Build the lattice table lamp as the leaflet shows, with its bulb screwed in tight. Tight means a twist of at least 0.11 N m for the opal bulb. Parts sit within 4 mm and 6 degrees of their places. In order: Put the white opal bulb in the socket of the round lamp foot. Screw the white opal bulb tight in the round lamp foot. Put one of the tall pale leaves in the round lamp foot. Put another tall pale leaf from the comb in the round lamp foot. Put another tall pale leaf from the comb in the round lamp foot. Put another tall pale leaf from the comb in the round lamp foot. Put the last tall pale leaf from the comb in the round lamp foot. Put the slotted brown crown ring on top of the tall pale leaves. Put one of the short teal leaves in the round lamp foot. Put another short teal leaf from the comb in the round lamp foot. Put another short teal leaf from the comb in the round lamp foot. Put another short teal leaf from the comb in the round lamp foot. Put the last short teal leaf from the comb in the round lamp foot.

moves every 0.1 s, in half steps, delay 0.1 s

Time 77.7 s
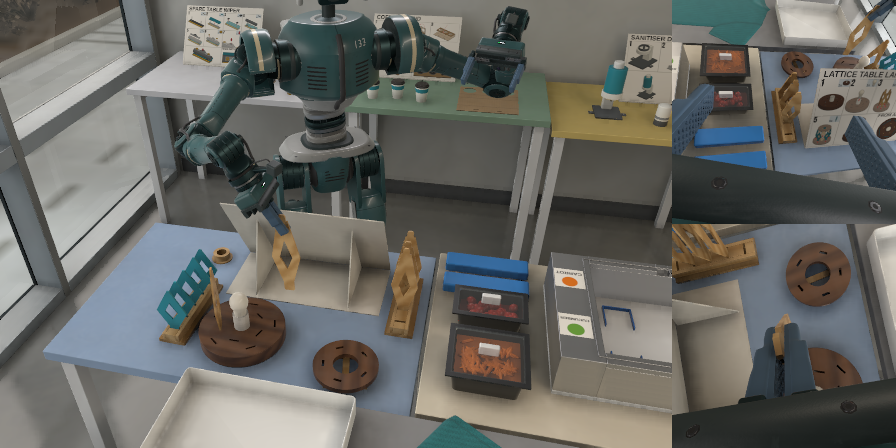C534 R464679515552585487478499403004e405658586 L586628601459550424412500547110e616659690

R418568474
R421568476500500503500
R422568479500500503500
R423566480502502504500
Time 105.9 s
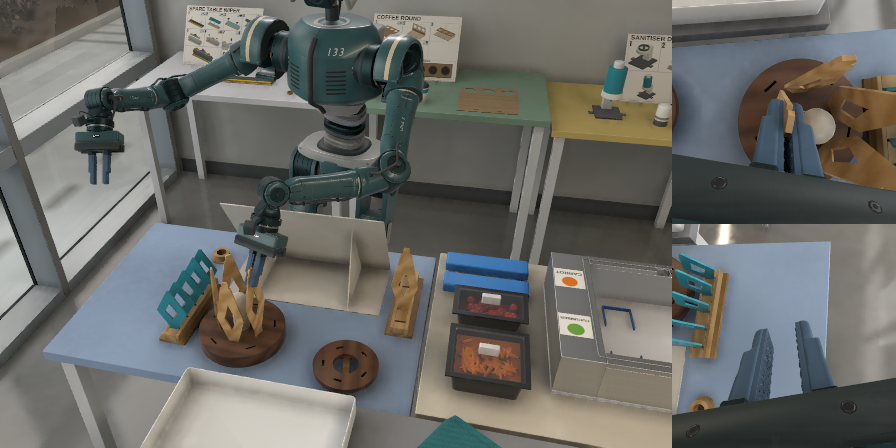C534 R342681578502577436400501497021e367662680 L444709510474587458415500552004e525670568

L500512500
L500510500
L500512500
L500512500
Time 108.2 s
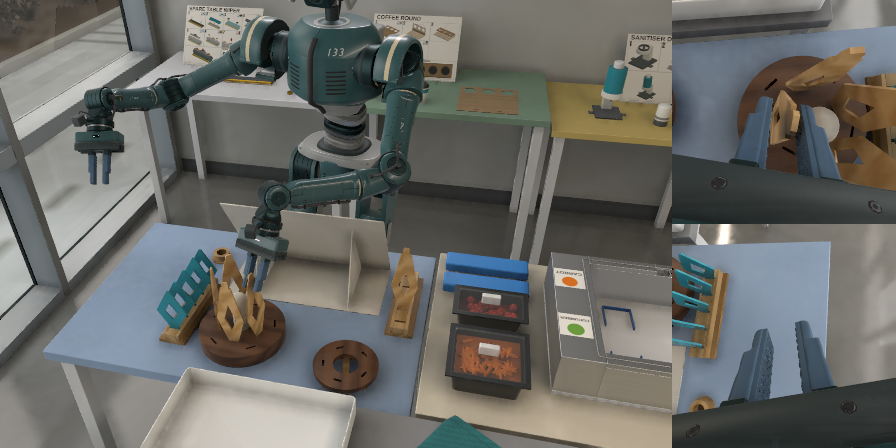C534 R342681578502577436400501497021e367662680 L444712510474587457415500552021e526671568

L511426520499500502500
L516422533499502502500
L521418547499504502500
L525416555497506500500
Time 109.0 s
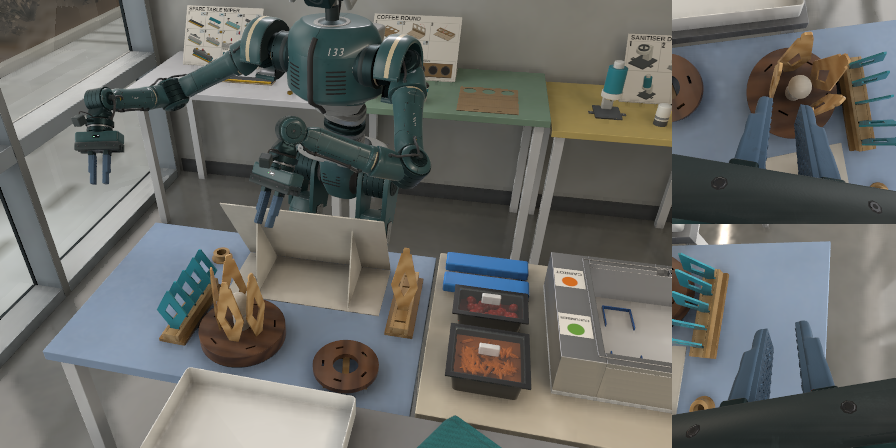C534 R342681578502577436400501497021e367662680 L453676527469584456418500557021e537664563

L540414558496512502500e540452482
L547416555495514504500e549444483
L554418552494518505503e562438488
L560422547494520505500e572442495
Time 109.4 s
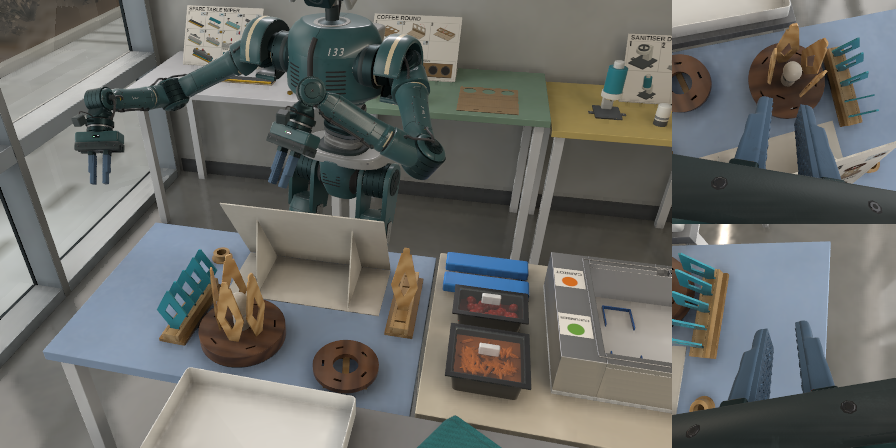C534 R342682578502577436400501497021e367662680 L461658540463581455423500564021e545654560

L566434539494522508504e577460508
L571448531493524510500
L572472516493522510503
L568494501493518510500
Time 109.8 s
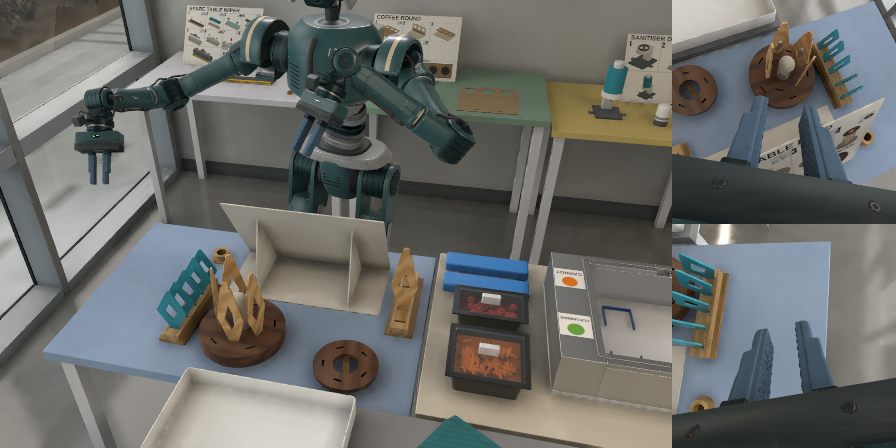C534 R342681578502577436400501497021e367662680 L475644548451576457434499575028e562646561

L562520488493510510504
L561546479492502511500
L561566472493492510504
L565580470494482508500
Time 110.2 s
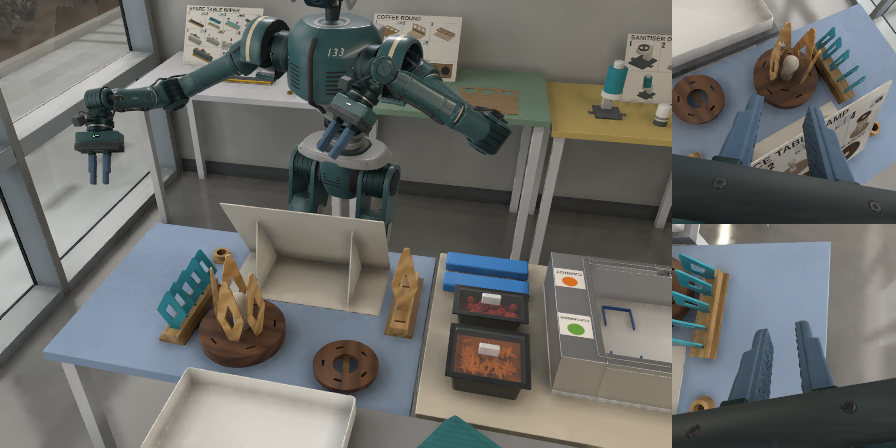C534 R342681578502577436400501497021e367662680 L487646547443571458440499580035e586646574

L566584473497476505500
L568586480499470502500
L572584485500466500500
L576582490501464498500
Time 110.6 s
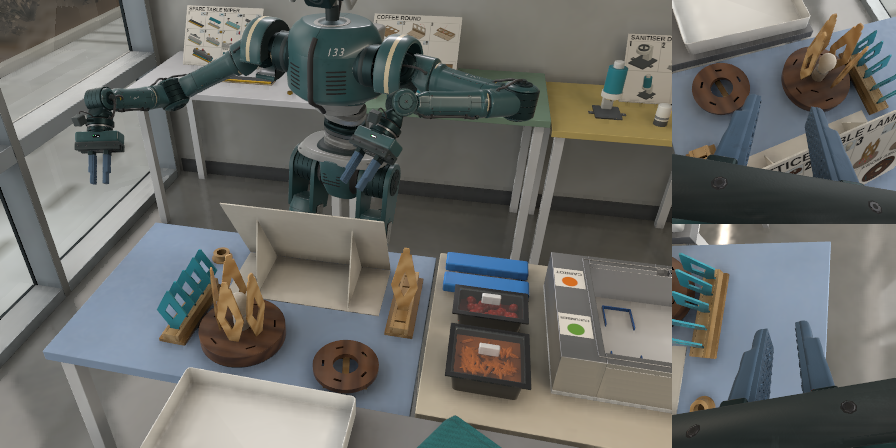C534 R342681578502577436400501497021e367662680 L503665540448566446427499568039e604632591

L576578493504464498500
L577574495504462498500
L578572497504462498500
L573568498504462498500
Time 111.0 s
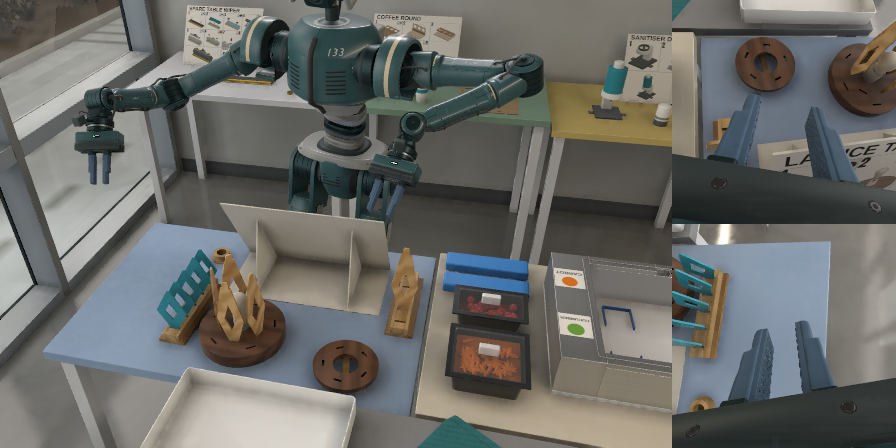C534 R342681578502577436400501497021e367662680 L520682538465568435411499547039e606621597

L563564498504466498500
L548554497504476498500
L531538498504484498500
L513516499
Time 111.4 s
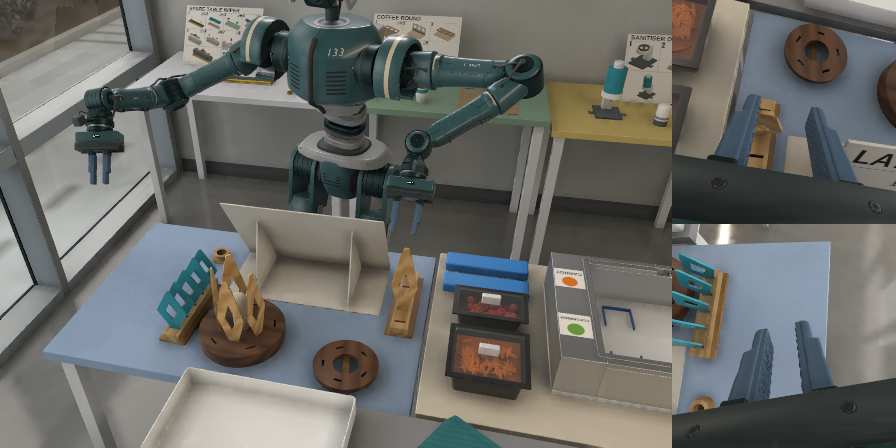C534 R342681578502577436400501497021e367662680 L533696538481570431403499525039e606622596

hold
hold
hold
L500500500
L500502497500500500494
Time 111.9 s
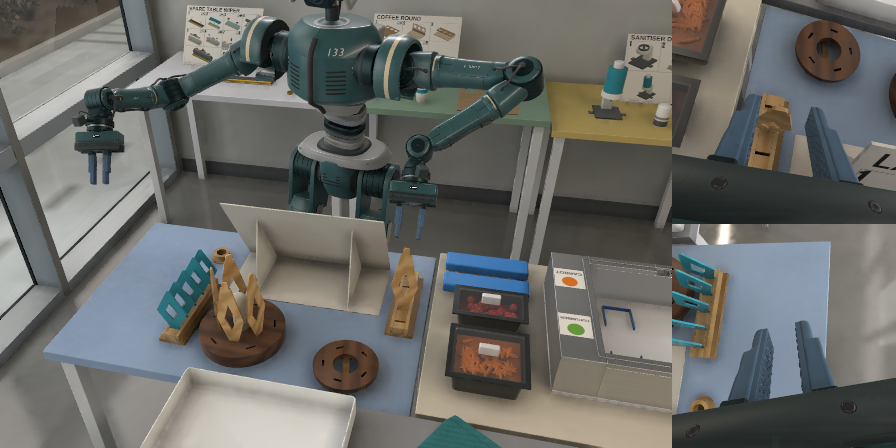C534 R342681578502577436400501497021e367662680 L535698538484571431402499522039e606623596

L498516486
L494528474
Re500500500 L495524479498502499500e499538494
Le503518502
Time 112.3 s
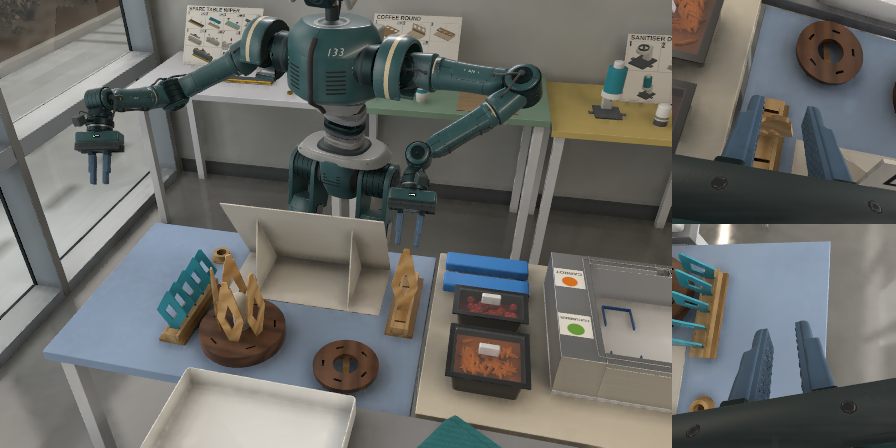C534 R342681578502577436400501498021e367662680 L534702534484571431402499522033e606627595

hold
hold
hold
hold
Re502500501 Le502508504
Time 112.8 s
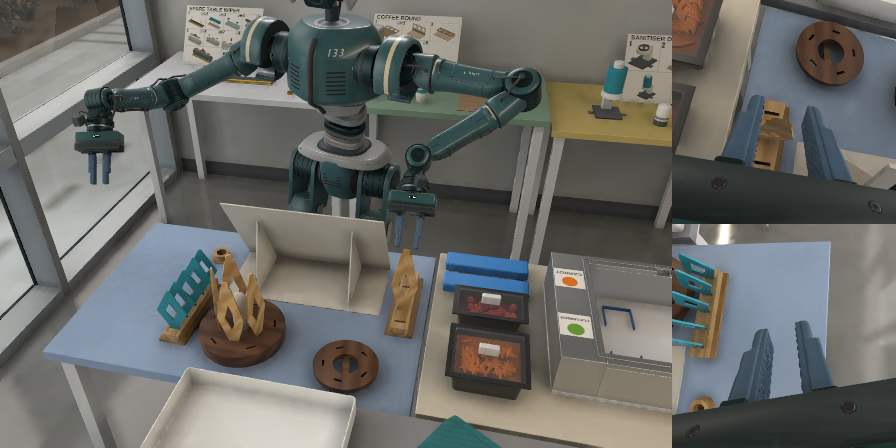C534 R342681578502577436400501498021e367663680 L534702534484570431403500522033e606629595

hold
L498500499499500502500
L500502500
hold
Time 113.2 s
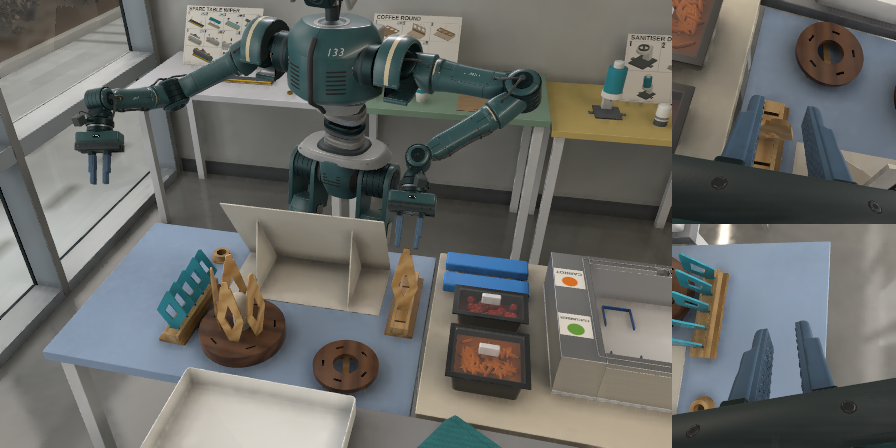C534 R342681578502577436400501497021e368663680 L534702534484570431403499522033e606630595

hold
Re501500498 Le502506504
hold
hold
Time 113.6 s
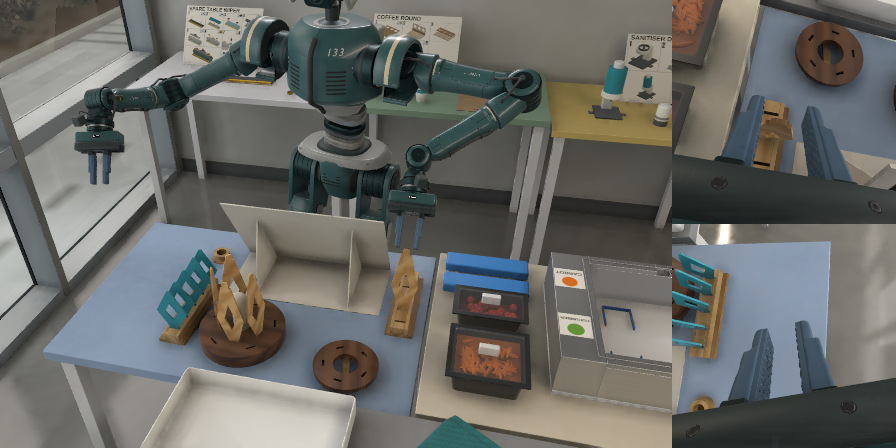C534 R342681578502577436400501497021e368663679 L534702534484570431403499522033e606631596

hold
hold
Le502504501
hold
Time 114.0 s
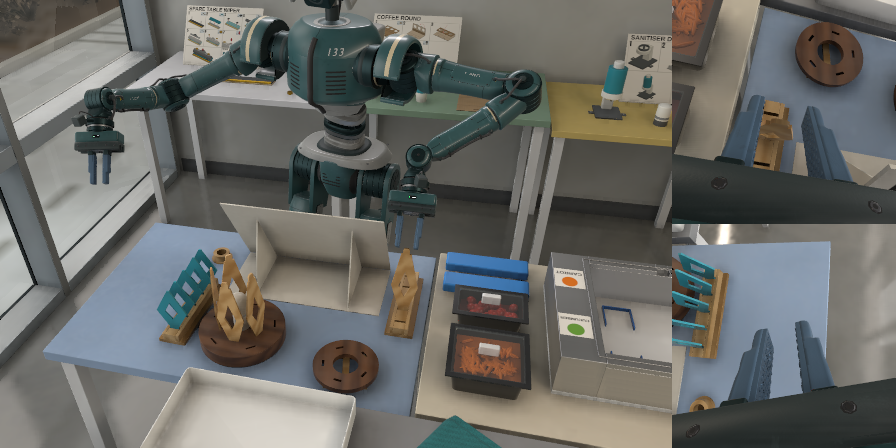C534 R342681578502577436400501497021e368663679 L534702534484570431403499522033e607631596

hold
Re502500501 Le502506504
hold
hold
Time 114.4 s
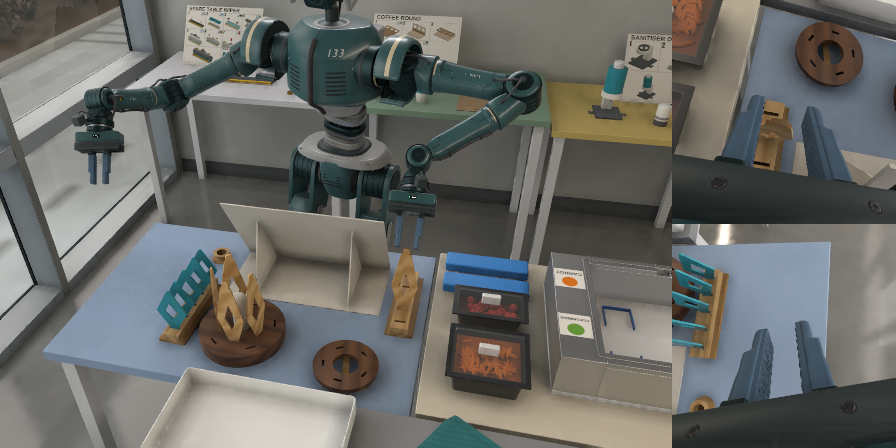C534 R342681578502577436400501498021e368663679 L534702534484570431403499522033e607632596

hold
Re502500501 Le502508504
L500500500500500500497
L498508496
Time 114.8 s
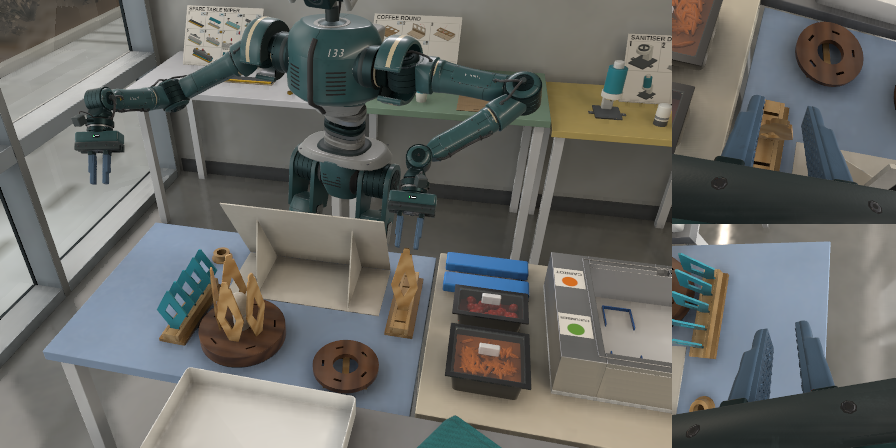C534 R342681578502577436400501498021e368663679 L534702534484570431403500522033e607633597

L497524490503500500500
L497522490
L499508494
hold
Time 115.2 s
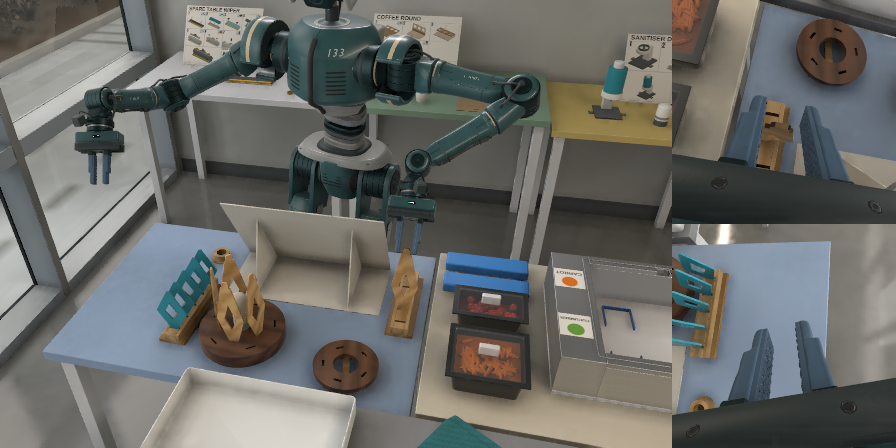C534 R342682578502577436400501498021e368663679 L533705532484571431403499523030e606633594

L500500500500500500470
hold
hold
hold
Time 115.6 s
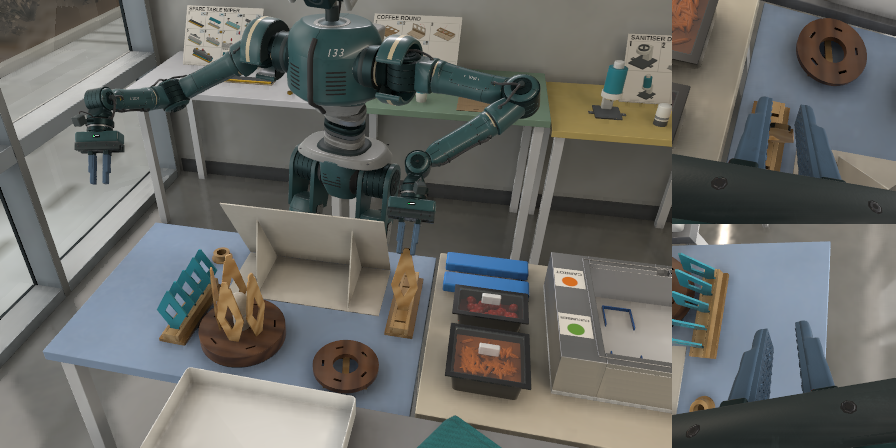C534 R342681578502577436400501497021e368663679 L533705532484571431403499523021e606633594

hold
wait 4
L500496500
L500478500499500502500
L499456502
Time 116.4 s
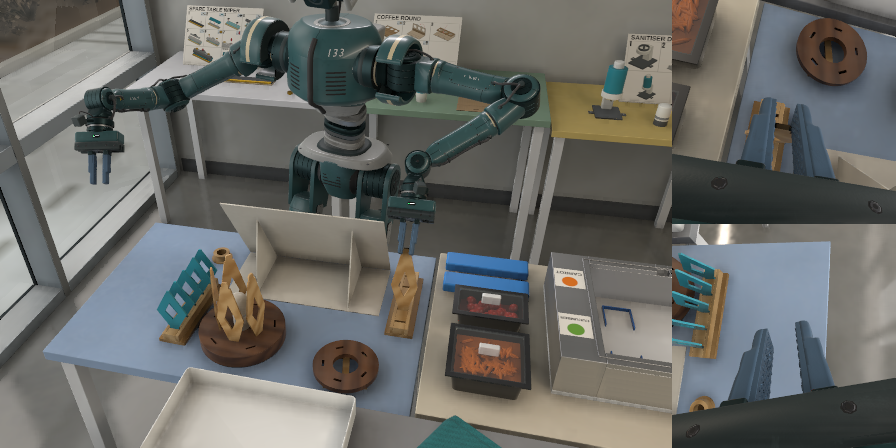C534 R342681578502577436400501497021e368663679 L533705532484571431403499523015e606633594

L500444503
L502442501
L500442500
L498446499
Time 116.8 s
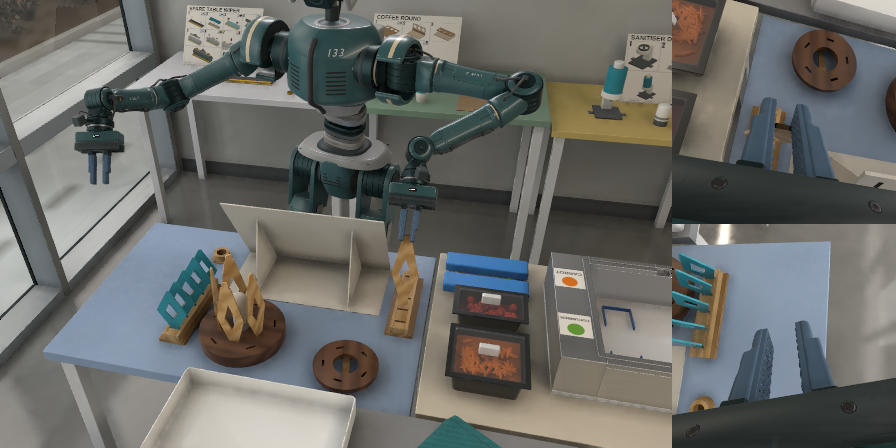C534 R342681578502577436400501497021e368663679 L534694533483570431403499522015e609633600

L500466500
hold
L500500500
hold
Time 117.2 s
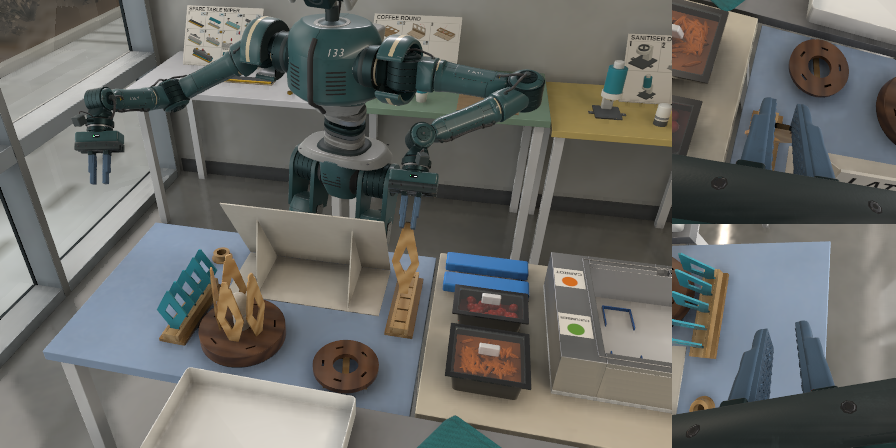C534 R342681578502577436400501497021e368663679 L533687533483570431403499522015e610633602

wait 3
L497498498498502499500
L492496494498504499500
L488492489500506500500
L480490486500508500500
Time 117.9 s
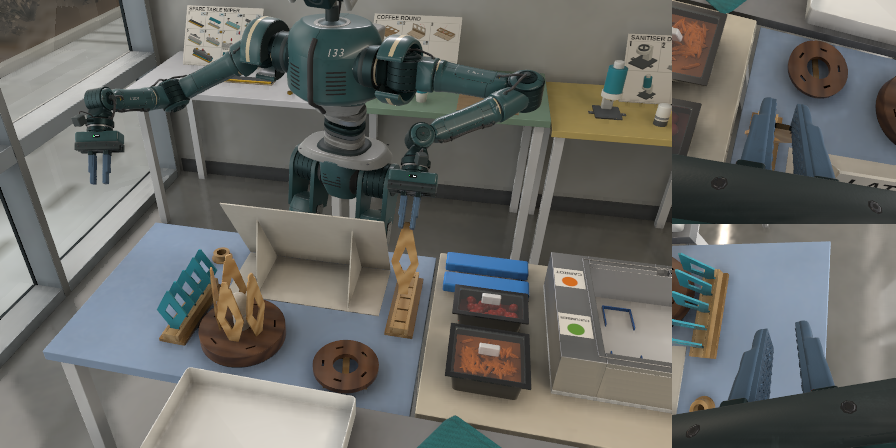C534 R342681578502577436400501497021e368663679 L533687532483570431403499523015e609633601

L473488483500512500500
L464488482500514500500
L452488481500516500500
L444488482500518500500
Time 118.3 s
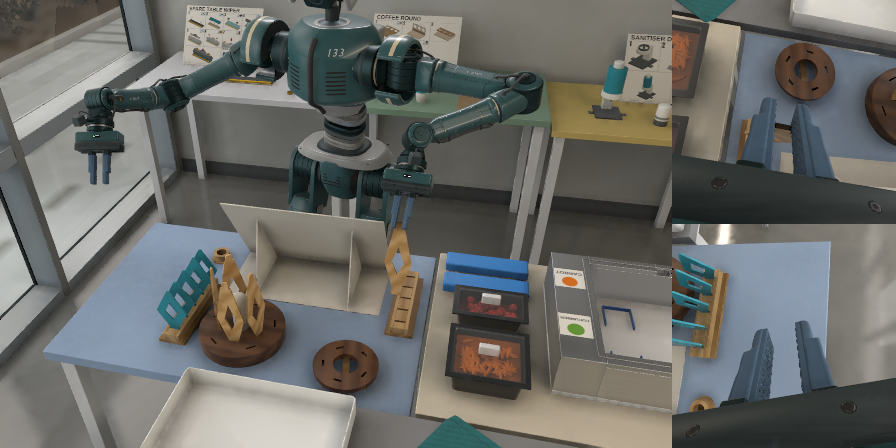C534 R342681578502577436400501498021e368663679 L528685529478570432405500530015e607632597

Re502500501 L434490485500518500500e471506455
L429494489500518500500e466518454
L419500494502520501500e458530448
L415500496500518500500e457542450
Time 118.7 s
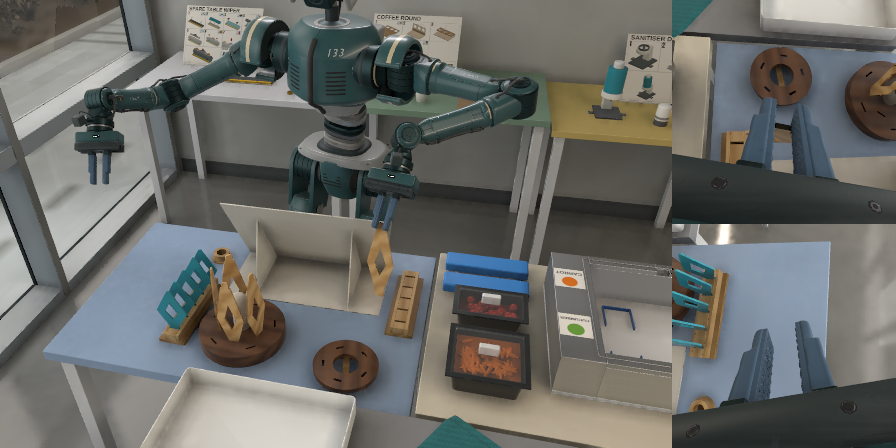C534 R342681578502577436400501498021e368663679 L517682526471570435409500541015e601633588

L425500499499514502500e456548459
L433504504499510502500e459560468
L439506503500508500500e455570473
L449512503e456576483
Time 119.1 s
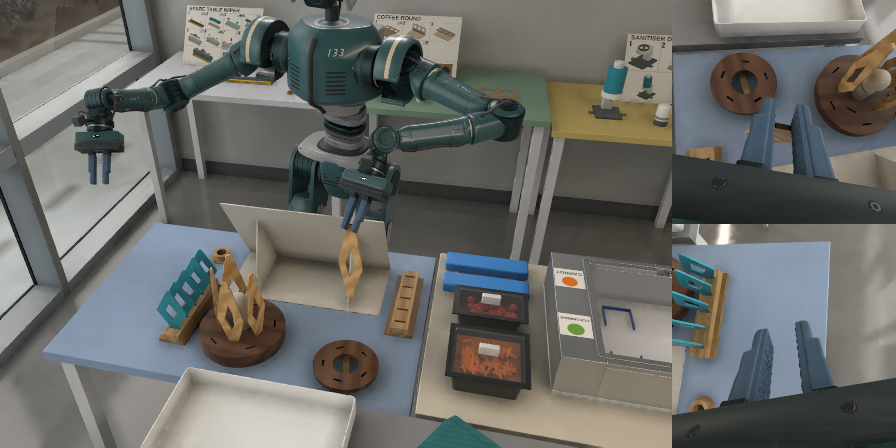C534 R342681578502577436400501498021e368663679 L498683526462570440415499553015e592644578

L462514502e457578494
L472518502499498502500e462578505
L483520500499496502500e466574513
L494522498500492500500e472566519
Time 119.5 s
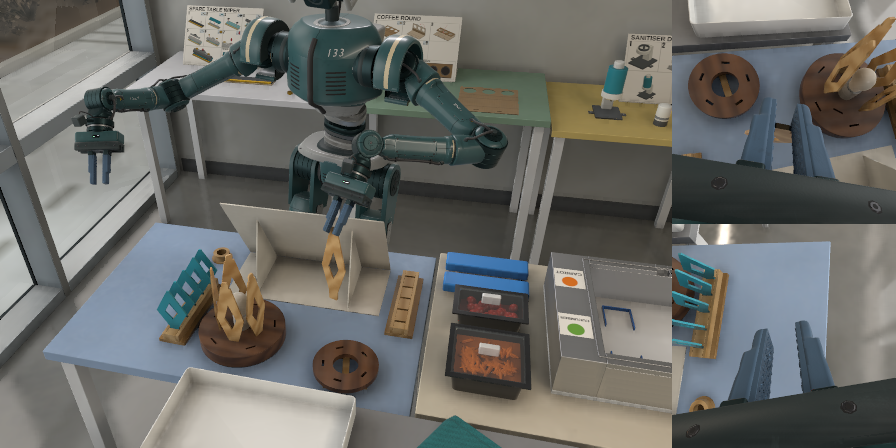C534 R342681578502577436400501497021e368663679 L489686526461571441416499554015e583660576

L501522498498492499500e477558523
L504520498498494499500e482548522
L506518499500494500500e487536518
L506514499500494500500e491524516
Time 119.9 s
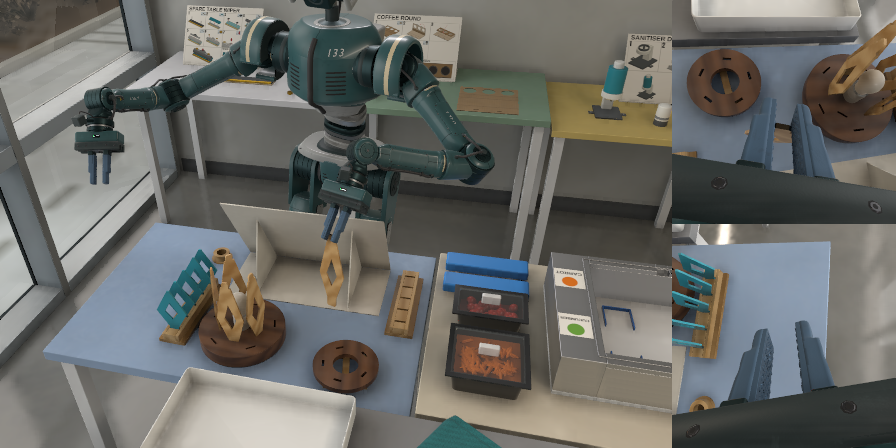C534 R342681578502577436400501497021e368663679 L488690526464570439414499550015e578673581

L504508498e495514511
hold
L500502500
hold
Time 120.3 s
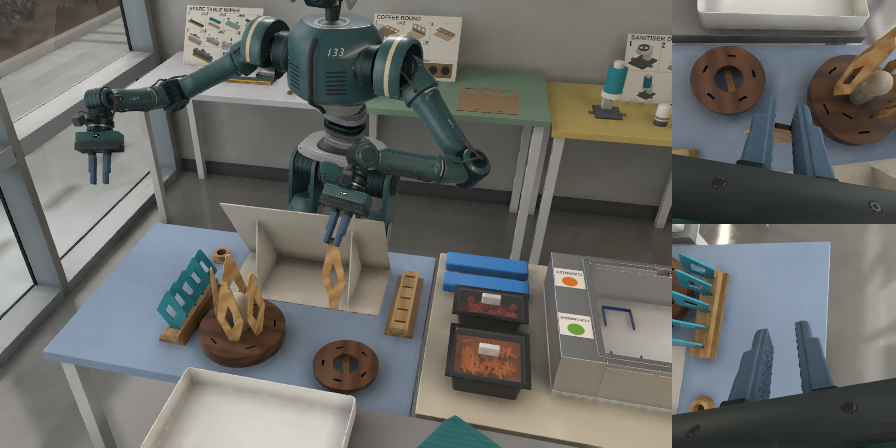C534 R342681578502577436400501497021e368663679 L490693526466571438412499548015e577676583

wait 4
L499498502
hold
hold
hold
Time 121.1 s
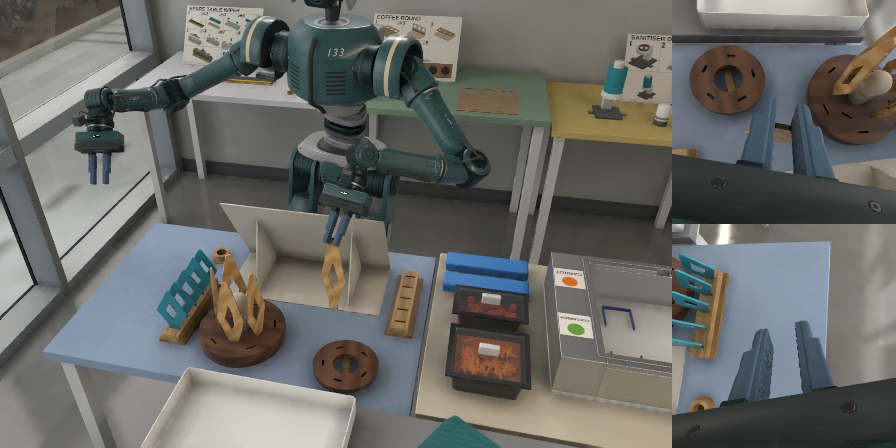C534 R342681578502577436400501497021e368663679 L489693526466570438412499548015e577676583

L471502499503506500500
L438504498503512500500
L410506495503518500500
L397506496503522500500
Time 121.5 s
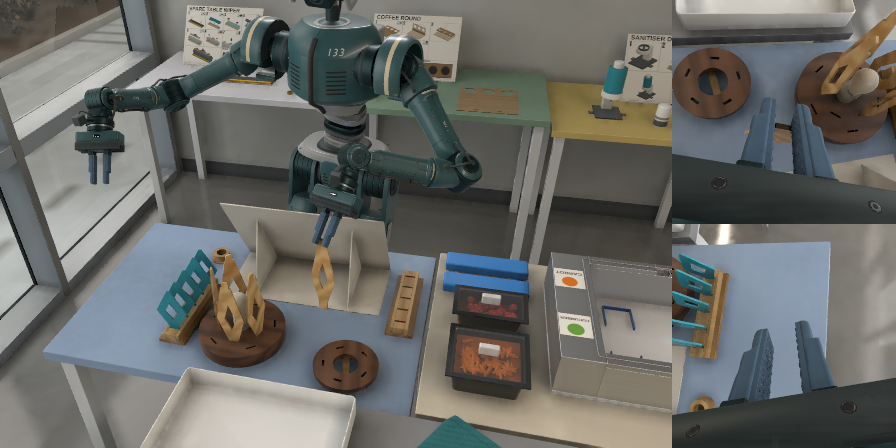C534 R342681578502577436400501498021e368663679 L481693526463572441415499553015e571678581

L392504497504524498500
L389504498504524498500
L390506496503524500500
L397508496501524498500
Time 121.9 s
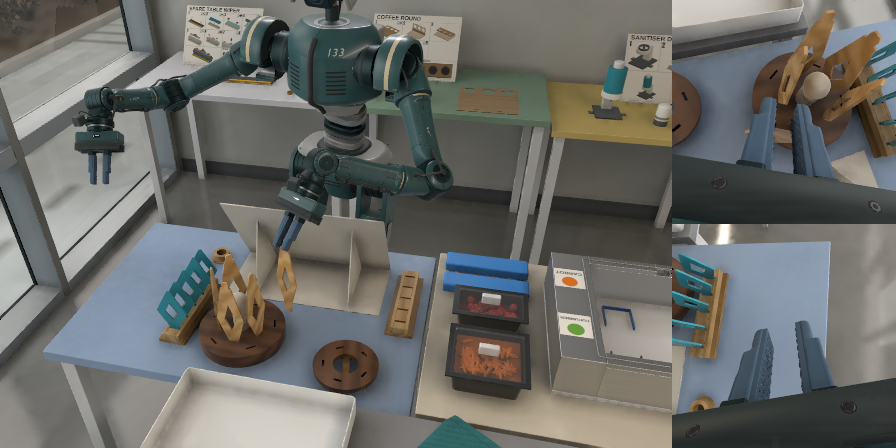C534 R342681578502577436400501498021e368663679 L457694525454574450425498566015e552680575

L416510497501520498500
L440510499503512500500
L468508500502506501500
hold
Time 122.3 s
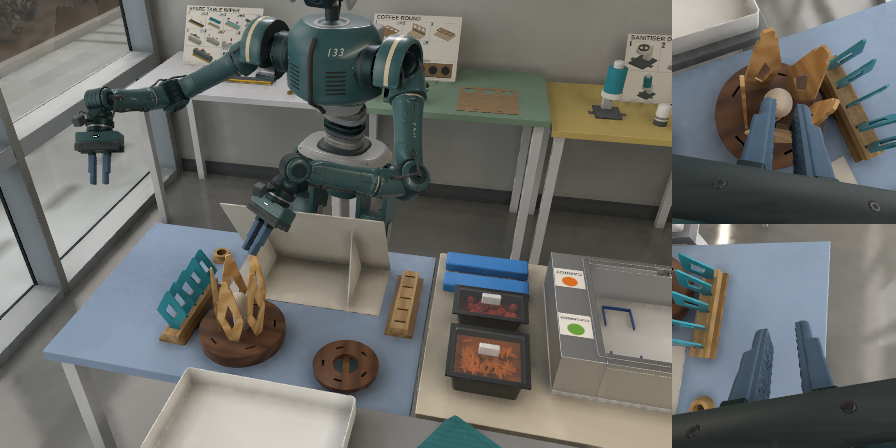C534 R342681578502577436400501498021e368663679 L441696524450575457434498575015e538678572

hold
hold
hold
L502504501498500499500
L503508502
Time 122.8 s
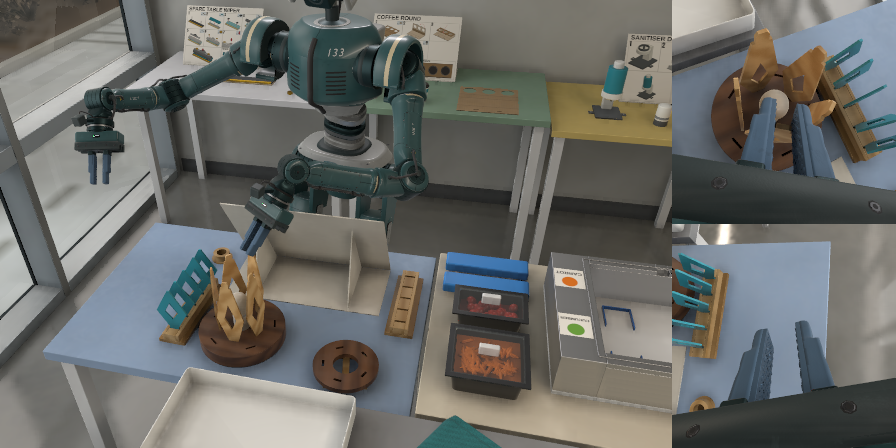C534 R342681578502577436400501497021e368663679 L441697524449575458434498575015e537678572

L502510501
L500510500
L500512500
L500512500
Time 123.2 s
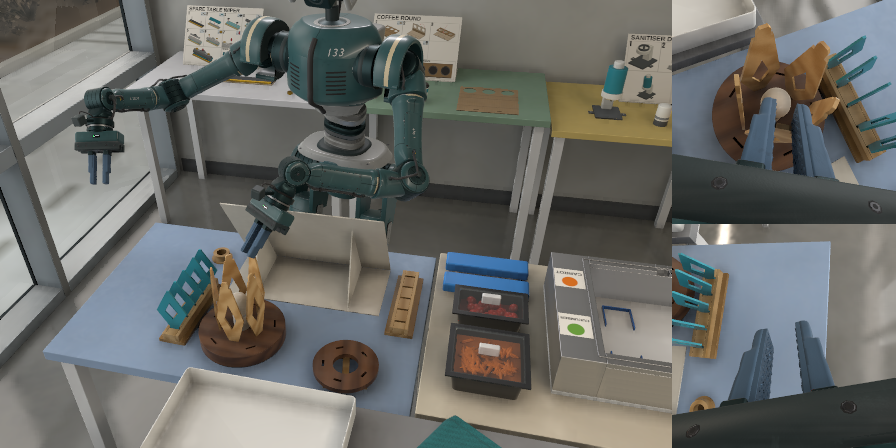C534 R342681578502577436400501497021e368663679 L441699525449575457434499575015e537679573

L500512500
L500512500
L500512500
L500510500
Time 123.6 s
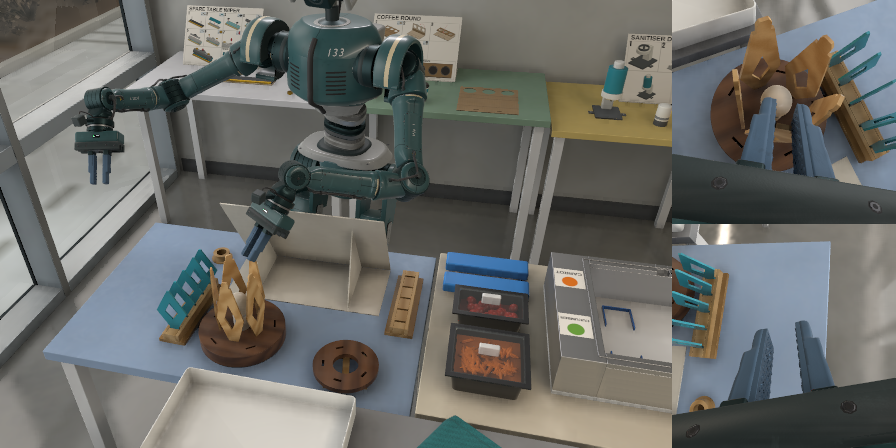C534 R342681578502577436400501497021e368663679 L441701525449575457434499575015e538680573

L500510500
L500512500
L500512500
L500512500
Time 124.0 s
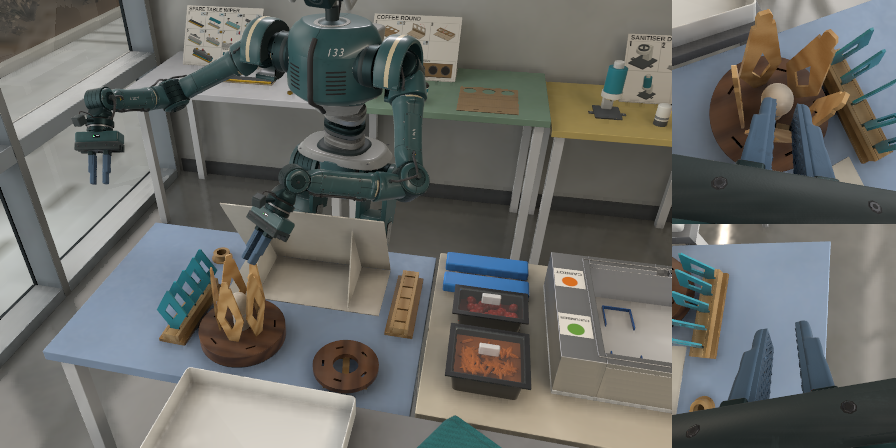C534 R342681578502577436400501497021e368663679 L441703525449575457434499575015e538681574

L500508500
hold
hold
L500504500500500500517
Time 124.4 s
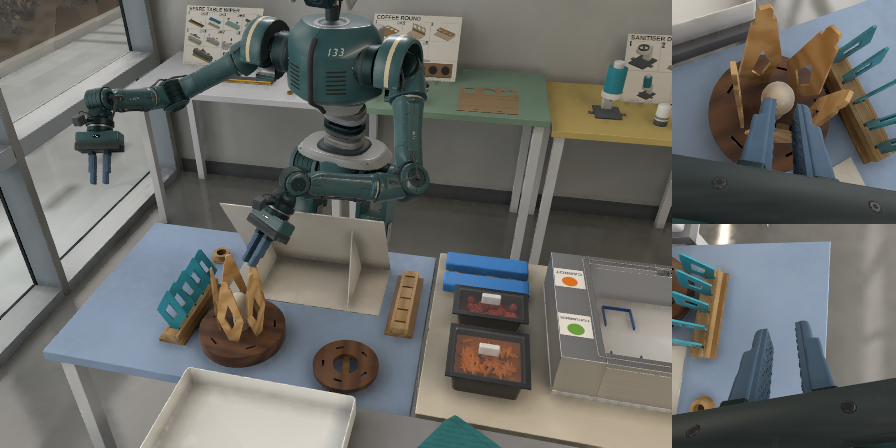C534 R342681578502577436400501497021e368663679 L441705525449575457434499575015e538681574

hold
hold
L500498500
L500492500
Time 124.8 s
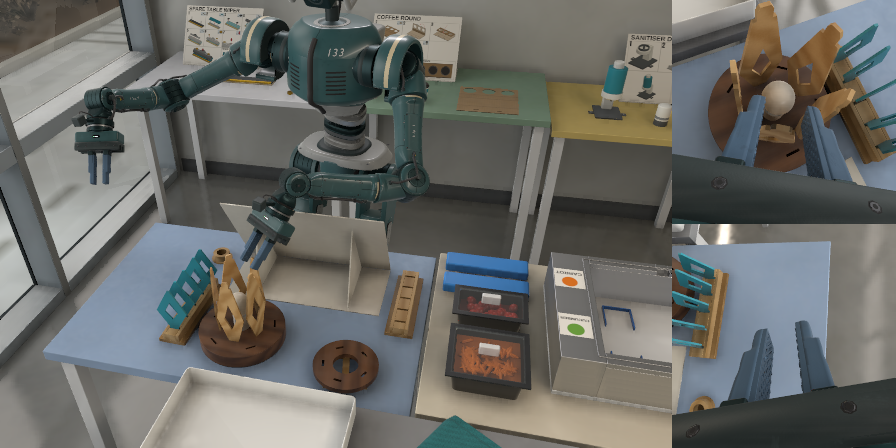C534 R342681578502577436400501497021e368663679 L441706525449575457434499575032e538681574

L501472498
L506458499
L514464500499502502500
L529484501499506502500
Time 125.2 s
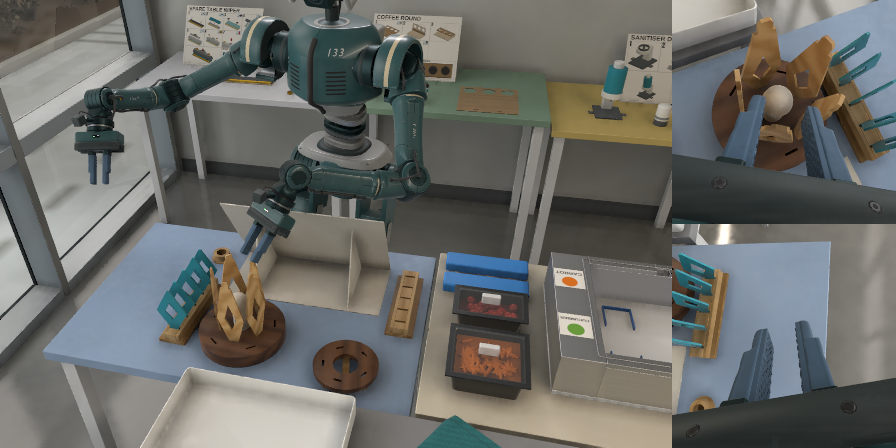C534 R342681578502577436400501497021e368663679 L442700525449575457434499575032e538680573

L550506501499508502500
L566526500498510503507
L571548494499514502500
L570564484500518500513
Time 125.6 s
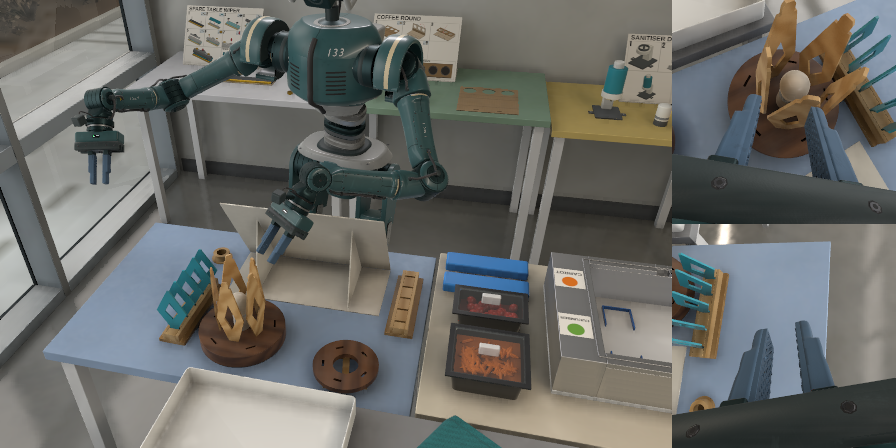C534 R342681578502577436400501497021e368663679 L453702525445573459439499580039e549680574

L567576474502520497500
L566578468503520492513
L568576462505520489500
L572572458506522487504
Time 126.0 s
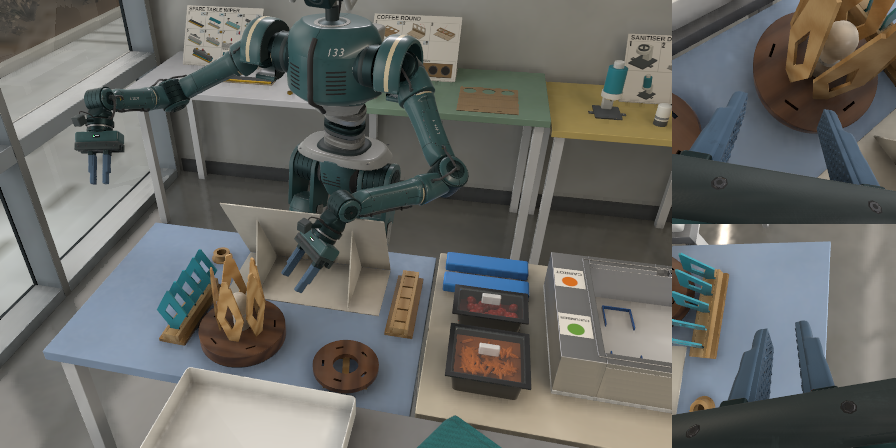C534 R342681578502577436400501497021e368663679 L466716520442575467450500587060e562679577

L573566451507522483500
L573560449507520480500
L570556449507518480500
L562552453505516482500
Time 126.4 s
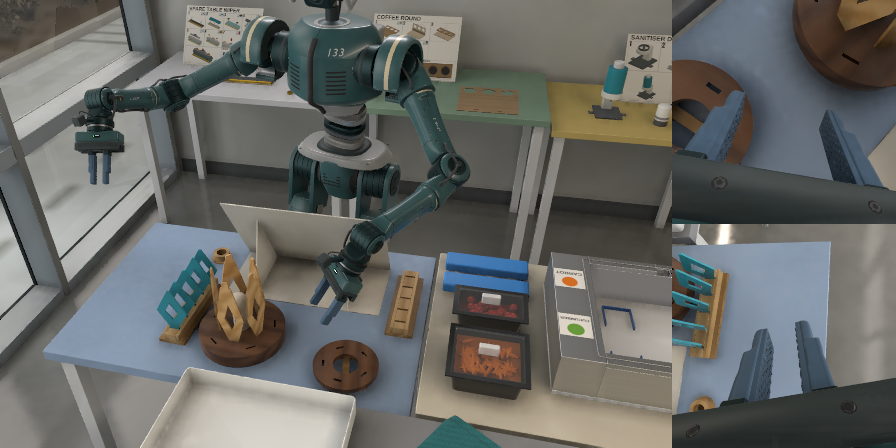C534 R342681578502577436400501498021e368663679 L483732508449584481465500594064e562675574

L548548463503512485500
L532538476503508490500
L515520489
hold
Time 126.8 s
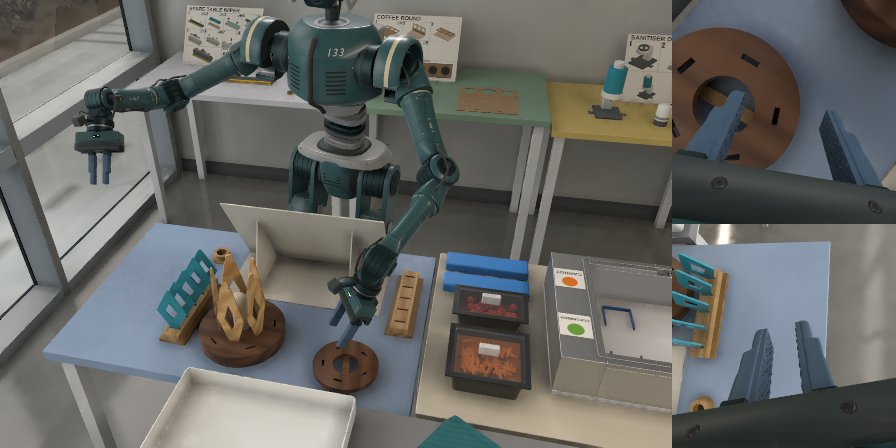C534 R342681578502577436400501498021e368663679 L492741501455589488473500596064e555674571

hold
hold
L503526500501500498497
L506550499
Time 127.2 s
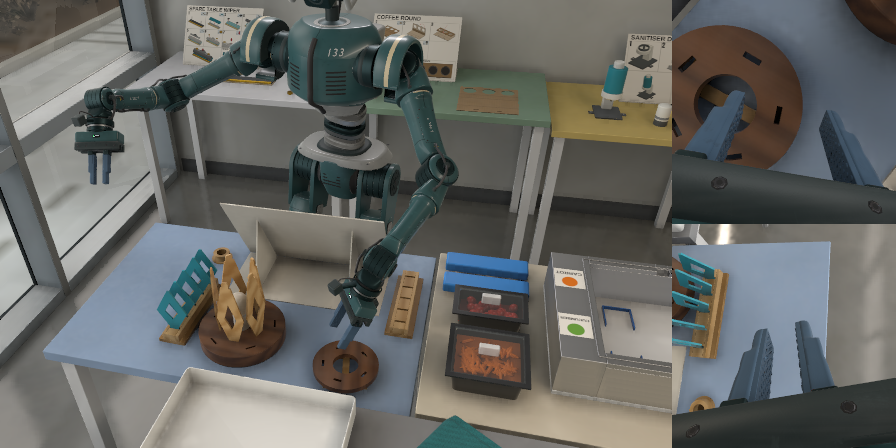C534 R342681578502577436400501497021e368663679 L492741501455589487473500596062e554674571

L503554500
L503540500
L500522500
hold
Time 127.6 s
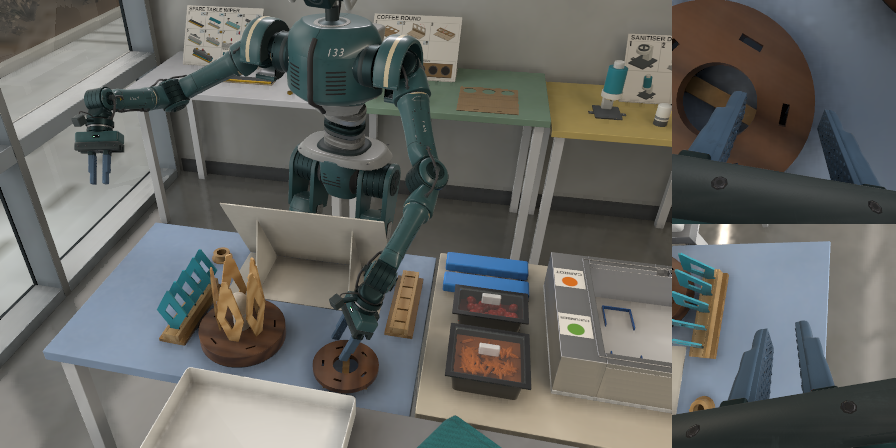C534 R342681578502577436400501498021e368663679 L493751501456589488473500596061e549676571

L500500500
L502500501498500499460
L502500501498500499460
L500500500500500500460
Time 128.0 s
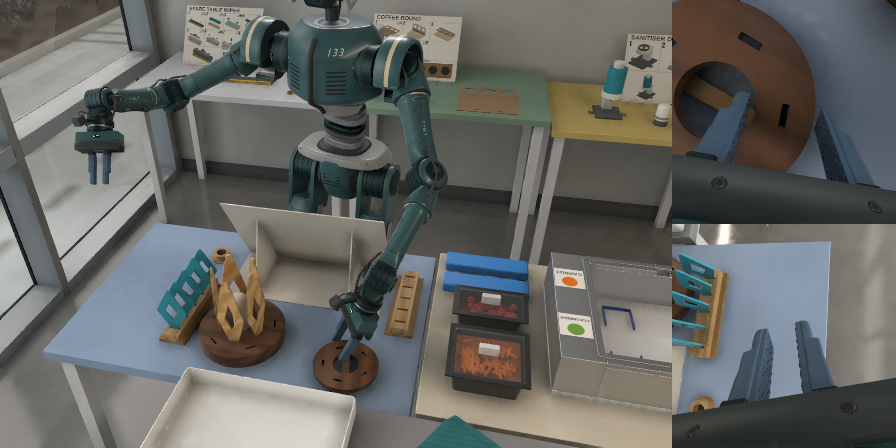C534 R342681578502577436400501497021e368663679 L493752501456589487473500596051e548677572

L500500500500500500460
L500500500500500500490
L500500500500500500490
L500500500500500500490
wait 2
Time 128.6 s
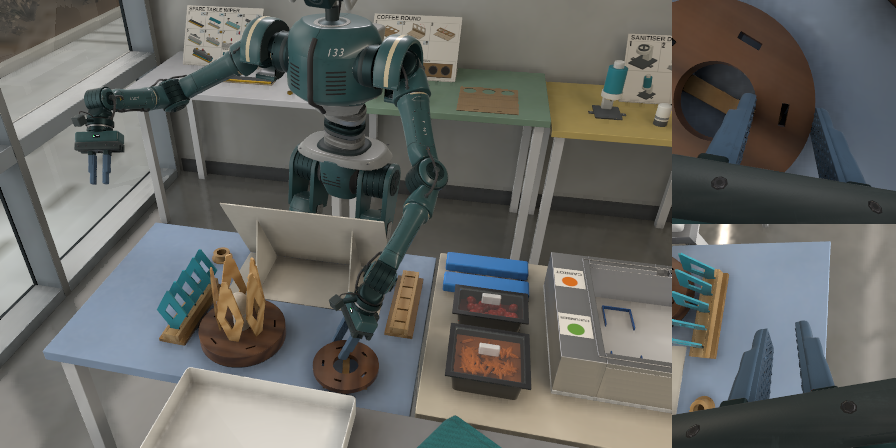C534 R342681578502577436400501497021e368663679 L493752501456589487473501596046e549677572

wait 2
L496478502
L489454505502498501500
L476432513
L464420523500498500500
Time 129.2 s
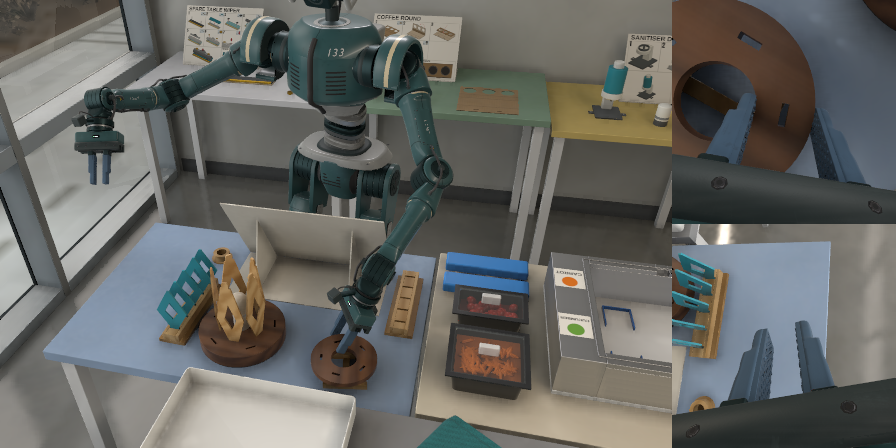C534 R342681578502577436400501497021e368663679 L492746502456589487472500596046e552676571

L454412531500496500500e530488499
L450412533499494502500
L445410532
L446410531499496502500
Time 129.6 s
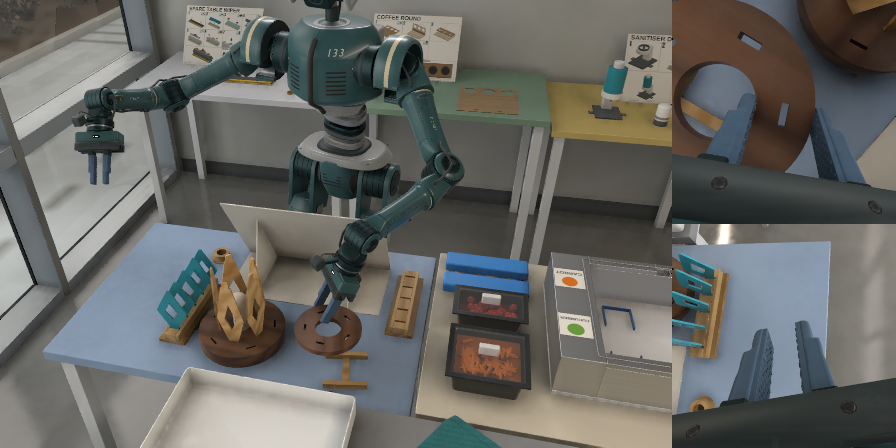C534 R342681578502577436400501497021e368663679 L482727509456589485469501595046e558673571

L445412532502496501500
L445414532502494501500
L441414532499496502500
L434420532499496502500
